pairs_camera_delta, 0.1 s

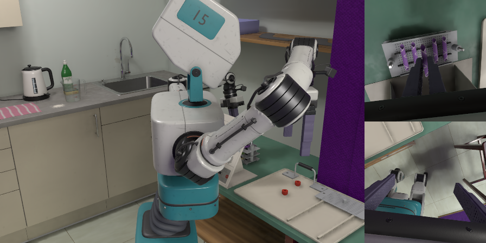R 322 57 1049, 2 94 34, 6 34 -94, 128. L 276 38 1880, 18 98 12, 55 0 -83, 11. Base. Camera 821, -2 -94 -34

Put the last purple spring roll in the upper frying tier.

R: position x=+0 y=+0 z=+0 | L: position x=+2 y=+8 z=+0 grip=-1 | base forward=+0 left=+0 turn_left=+0.0
